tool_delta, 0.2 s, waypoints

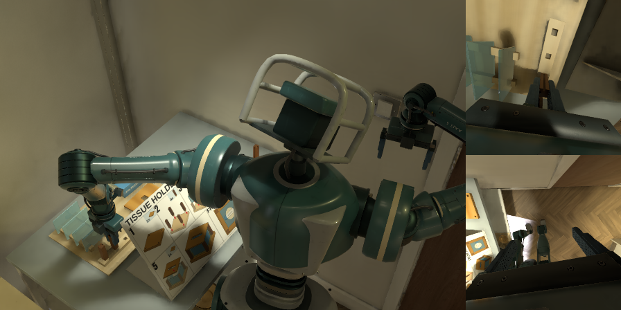R 440 984 1001, 0 100 0, 92 0 -39, 110. L -413 1285 972, 0 100 -1, 83 0 -56, 15. Base. Camera 2117, -2 69 72, 100 3 0

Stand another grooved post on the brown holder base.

R500500500 L505499473500500500485 B500500500
